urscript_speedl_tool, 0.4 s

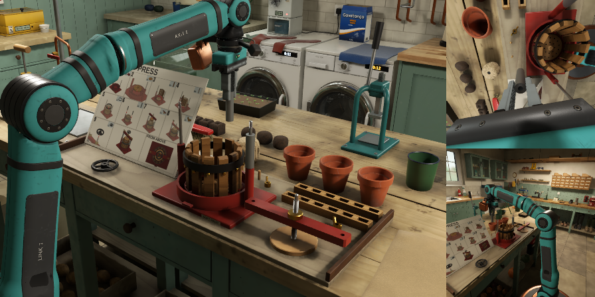R 18 401 1318, 0 100 0, -49 0 -87, 21. Camera 660, 0 39 92, 100 0 0

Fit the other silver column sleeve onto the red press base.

speedl(in_tool([-0.135, 0.155, -0.173, 0.01, 0.01, -0.63]), a=5)
rq_move(255)
